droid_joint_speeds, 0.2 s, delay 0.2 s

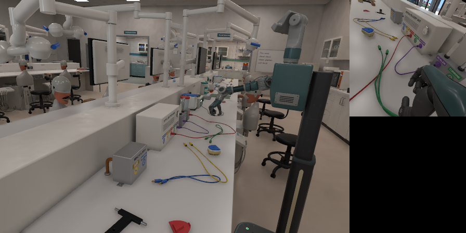R joints 63 61 -80 72 126 -66 -58, 511 -292 959, -30 18 -94, 50 87 1, 14, tips 18 27 106, 17 67 107, 6 43 74, -10 41 66, -22 39 60. Torso joints 817. Base. Camera -25 1240 1385, 49 -83 -27, -85 -53 6

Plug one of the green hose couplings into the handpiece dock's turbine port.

[-0.01, -0.02, 0.01, -0.08, 0.03, -0.04, -0.06, 0.85, 0.000, 0.000, 0.000, 0.000, 0.000, 0.000, 0.000, 0.000, 0.000, 0.000, 0.000, 0.000, 0.000, 0.000, 0.000, 0.000, -0.004, 0.013, 0.00]
